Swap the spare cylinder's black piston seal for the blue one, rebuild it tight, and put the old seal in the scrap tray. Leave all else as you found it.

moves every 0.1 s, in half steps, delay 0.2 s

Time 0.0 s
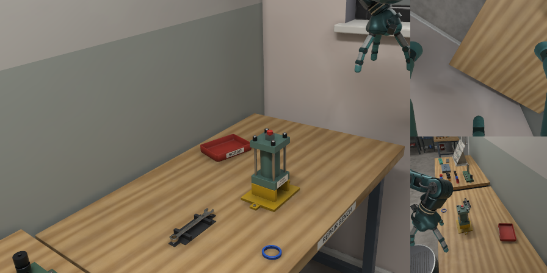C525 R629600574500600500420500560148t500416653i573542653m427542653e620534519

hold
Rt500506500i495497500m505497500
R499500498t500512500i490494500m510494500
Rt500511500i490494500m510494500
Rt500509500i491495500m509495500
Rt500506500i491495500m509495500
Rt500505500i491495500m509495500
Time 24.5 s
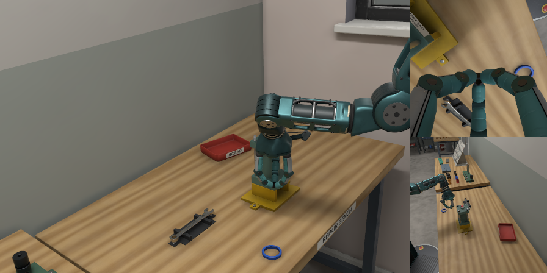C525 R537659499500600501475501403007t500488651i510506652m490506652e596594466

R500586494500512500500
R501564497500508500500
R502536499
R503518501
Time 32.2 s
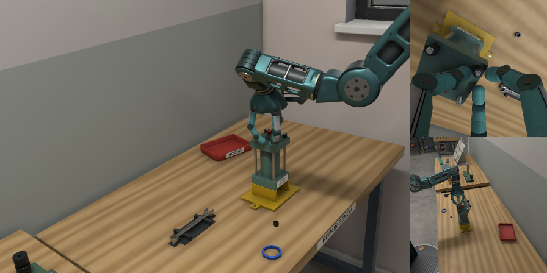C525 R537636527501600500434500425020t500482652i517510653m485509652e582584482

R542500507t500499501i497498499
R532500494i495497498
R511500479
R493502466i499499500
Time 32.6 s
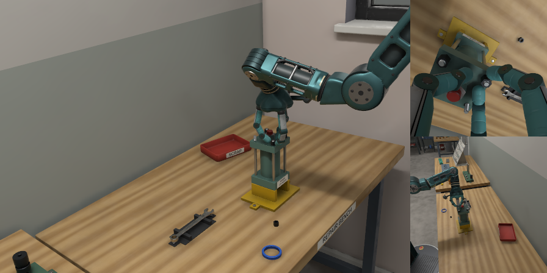C525 R542636528500600500433501425020t500482653i517510653m484509653e586587481

R486502460m503498498
R480500478m505497498
R475498503
R473500524m501500500
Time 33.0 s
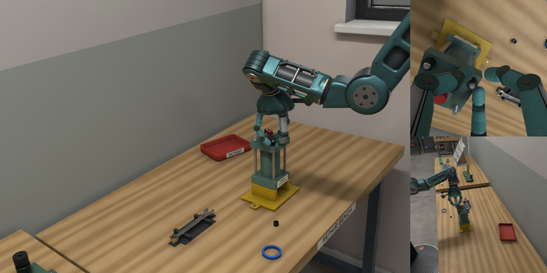C525 R541636522501600500434501425020t500482653i515509653m483510653e587588478

R473500534
R490500530t500505498
R514502520t500502499
R532500511
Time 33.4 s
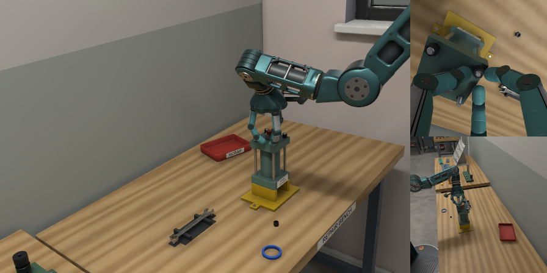C525 R537636527501600500434500425020t500482653i517510653m485509652e582584482

R542500507i497498498
R531500496t500499500
R511500479i497498498
R495502465i499500500
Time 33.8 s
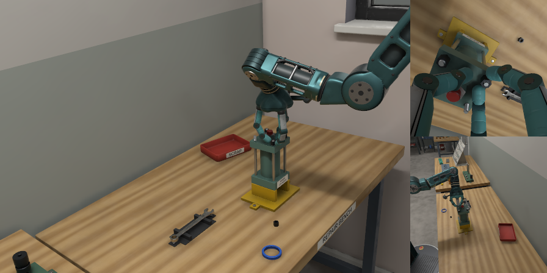C525 R542636528500600500433501425019t500483652i517510653m485509652e586587481

R486502460
R478502476m505497498
R475500503
R475498523m501500499
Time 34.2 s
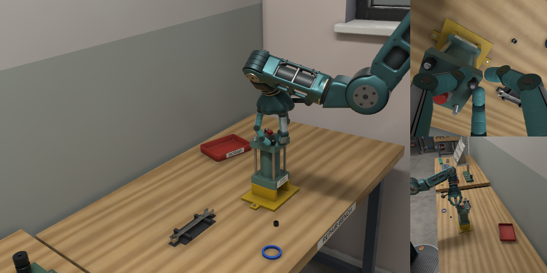C525 R540636522501600501433501425020t500481653i515509652m484509653e586588479

R472498533
R490500530t500505498m499500500
R514502520t500503499
R532500511t500501500
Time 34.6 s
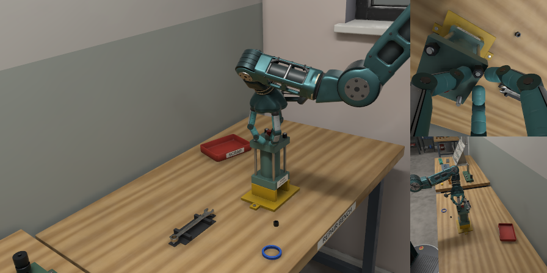C525 R537636527500600500434500425020t500481653i516509652m485509652e582585481

R542500507t500499501
R531500496i495497498
R511500479
R493502466i499500500
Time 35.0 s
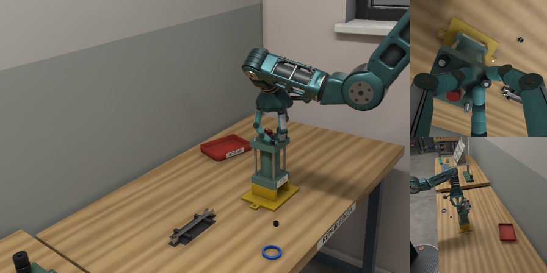C525 R543636527500600500433500425020t500482652i516509653m484509652e587587481

R485502461
R480502478m505497499
R475498503
R475498523m501499500
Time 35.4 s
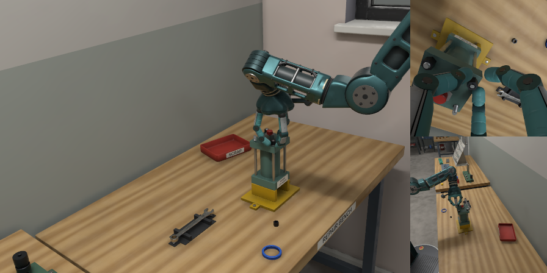C525 R541636522501600500434501425020t500482653i515509652m483510653e587588478

R472500533
R489502528t500505498
R514500520t500502499
R533498513
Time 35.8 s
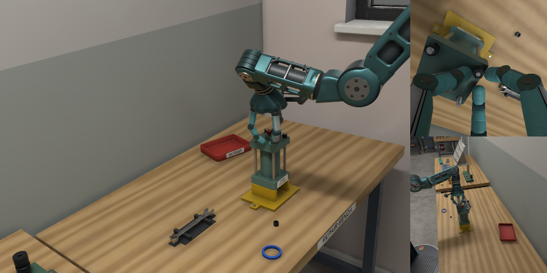C525 R537636527500600500434500425019t500481653i516509653m485509652e582585481

R542498509
R532500494t500499500i495497498
R511502479
R493502466
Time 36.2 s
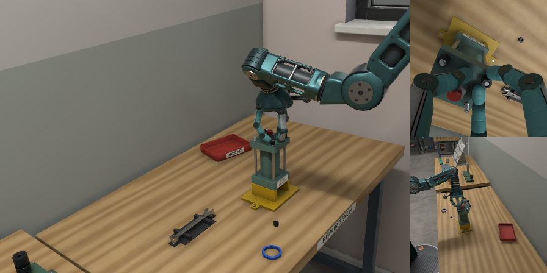C525 R543636527500600501434500425020t500483652i516509653m484509653e587587481

R486504460i501500500m502499499
R480502476m504498498
R475498503m503498498
R473498524t500501500m501499500
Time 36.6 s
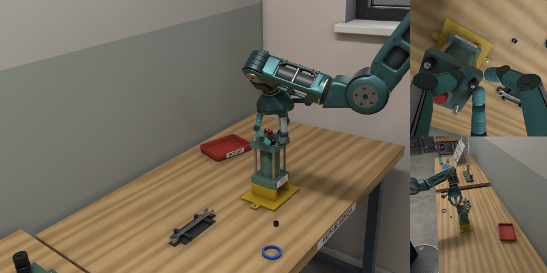C525 R540636522501600501433501425021t500481652i516509652m484509653e586588479

R473498530
R496500517t500505499m499500501
R520502501
R523500493t500501500
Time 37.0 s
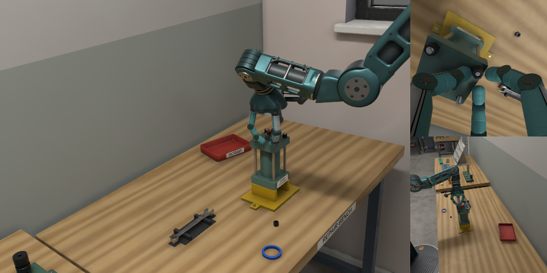C525 R537636526500600500434500425020t500481653i516509652m485509652e582585481

Rt500499500i499499500
hold
hold
hold
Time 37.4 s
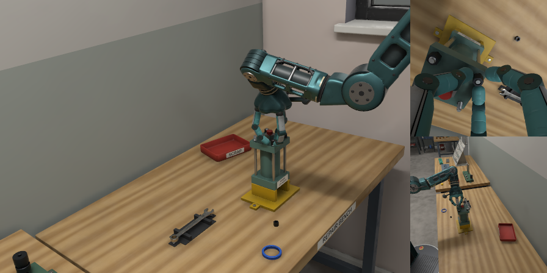C525 R540636525500600500434500425020t500482653i516509653m484509653e585587480

hold
R497500499
hold
hold
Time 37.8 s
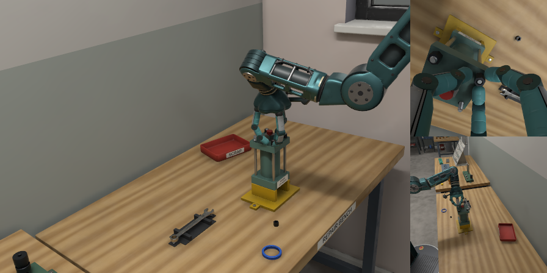C525 R540636526501600500434501425020t500482653i516509653m484509653e585587480

R500500500
hold
hold
R504498483
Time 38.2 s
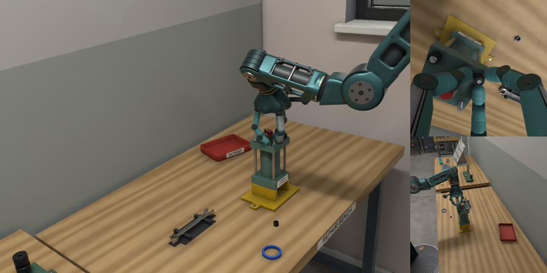C525 R540636526500600500434501425020t500482653i516509653m484509653e585586480

R510498470
R498498484
R479498506
R470500523
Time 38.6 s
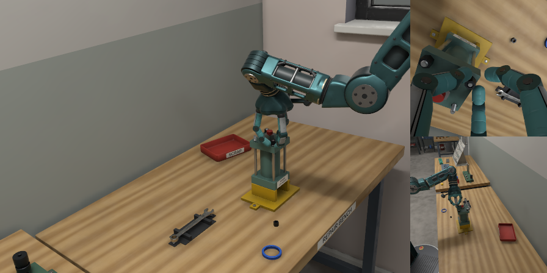C525 R540636522500600501434501425020t500481653i516509653m484509653e586588479

R469500531t500503499
R491502527t500505498
R518500519
R535498512
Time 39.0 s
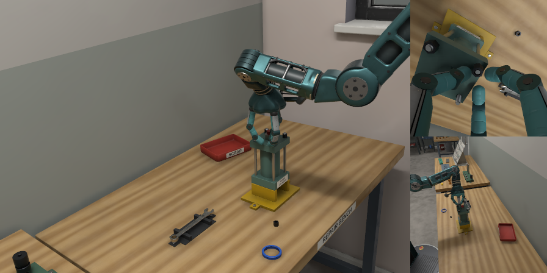C525 R536636527501600500434501425020t500481653i516509653m484509653e582584481

R540498508t500499501
R530500495t500499501i495497498
R511502479
R493502466i499499499
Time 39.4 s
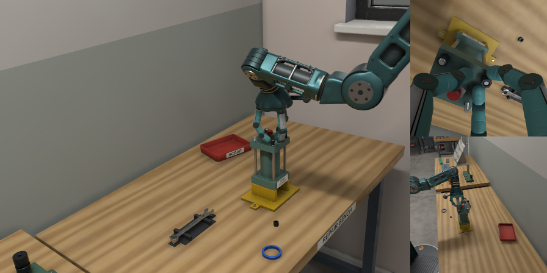C525 R542636528500600500434500425020t500483652i517510653m484509653e586586482

R485502463m502499499
R479502480i501500500m504498498
R475498503
R472498522499500503500
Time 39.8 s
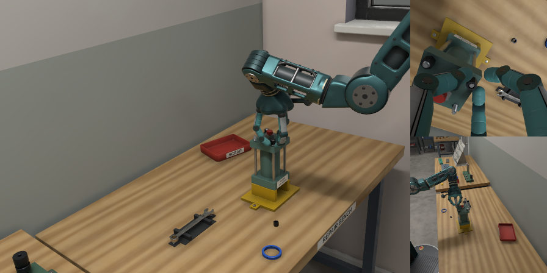C525 R540636522501600501433501425021t500480653i515509652m484509653e586587479

R470500533t500505498
R488502529
R514500520
R532498511
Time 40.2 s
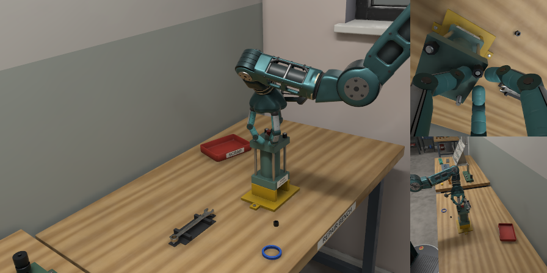C525 R536636527500600500433500425019t500483652i516509652m485509652e582584482

R542498507t500498501
R532500494i495497498
R511500479
R493502466i499499500
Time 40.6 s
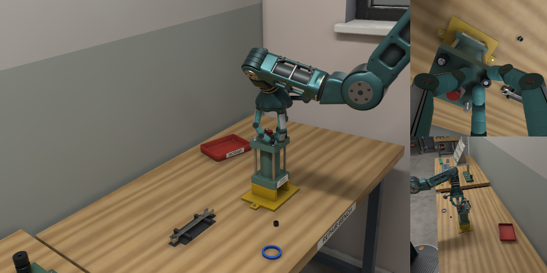C525 R543636527499600500433500425020t500483652i517510653m484509652e587587481

R485504463
R479502478
R475498503
R472498522
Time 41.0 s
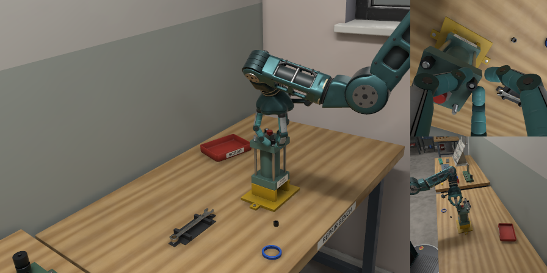C525 R540636522500600500433500425020t500482653i516509652m484509652e587588479

R472498533
R488500529t500506498
R514502520
R532500511t500500499
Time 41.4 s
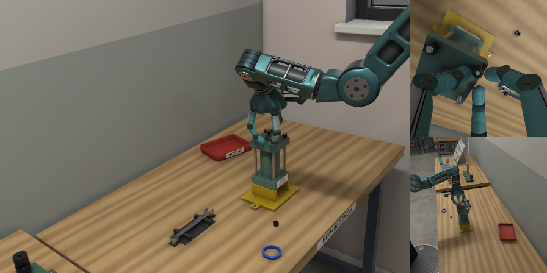C525 R536636527500600500433500425020t500481653i516509653m485509652e582584481

R542498507t500498500
R533500496
R512500480i496498498
R493502466i499499499
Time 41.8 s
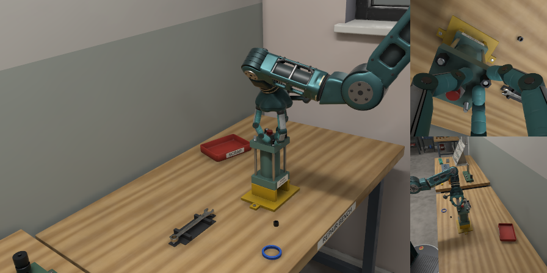C525 R543636527499600500433500425020t500482652i517510653m484509652e587587481

R485502461t500500501
R479500480
R474498506m501499500
R473498524
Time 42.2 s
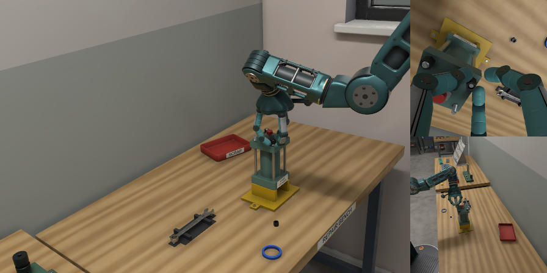C525 R540636522500600500433500426020t500481653i515509652m484509652e586588479

R470500533t500504498
R488502529t500506497
R514502518t500502499
R532498511
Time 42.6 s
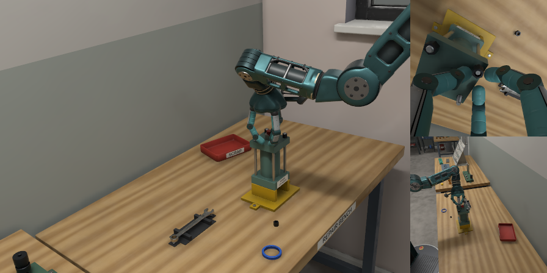C525 R536636527500600500433500425019t500481653i515509652m484509652e582584481

R540498508t500498501i498499500
R523498498i495497499
R492496486
R483498485i499499499
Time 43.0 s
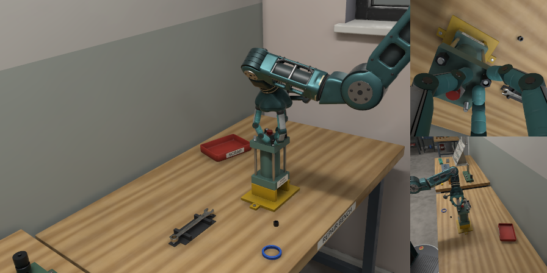C525 R542636527500600500433500425020t500482652i516509653m484509652e586587481

hold
Ri501500500
hold
hold
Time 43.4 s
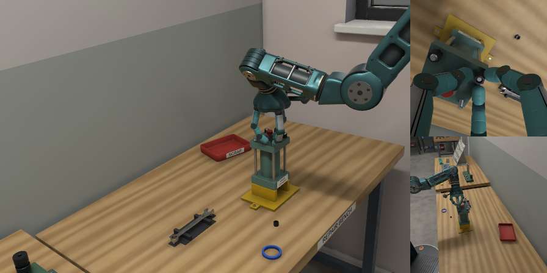C525 R539636526500600500433500425019t500482652i515509652m484509652e585586481

hold
R501500502
R503498501
hold
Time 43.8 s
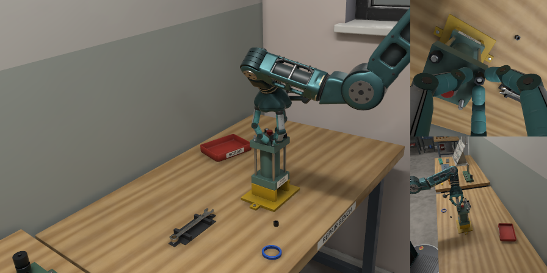C525 R540635526500600500433500425019t500482652i516509652m484509652e585586481

R502500499
hold
hold
Rt500503500i497498500m503498500
